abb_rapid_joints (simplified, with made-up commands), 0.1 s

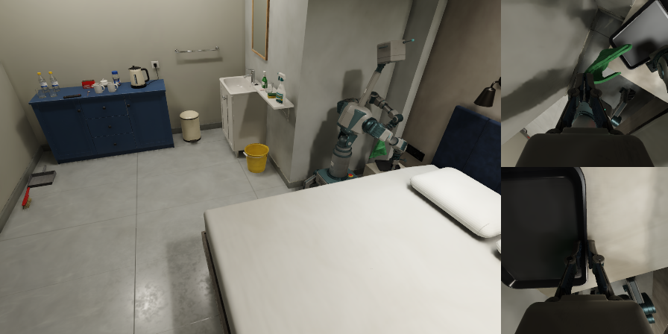R joints 77 3 -108 42 79 -56 71, 572 -59 362, -1 -3 -100, -39 -92 3, 9. L joints 115 13 -107 99 92 -101 104, 490 86 707, 0 47 -88, 34 -83 -44, 2. Torso joints 132. Base. Camera -1431 -1812 1956, 25 79 -57, 95 -30 0
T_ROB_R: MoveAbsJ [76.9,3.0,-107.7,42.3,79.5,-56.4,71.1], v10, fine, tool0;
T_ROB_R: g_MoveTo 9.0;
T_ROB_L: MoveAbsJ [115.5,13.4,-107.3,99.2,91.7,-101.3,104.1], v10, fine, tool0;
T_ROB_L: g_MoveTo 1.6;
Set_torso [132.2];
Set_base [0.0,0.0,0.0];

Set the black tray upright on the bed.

T_ROB_R: MoveAbsJ [76.9,2.8,-107.7,42.0,79.5,-56.6,71.0], v20, fine, tool0;
T_ROB_R: g_MoveTo 0.0;
T_ROB_L: g_MoveTo 0.0;
Set_base [0.1,0.2,0.0];
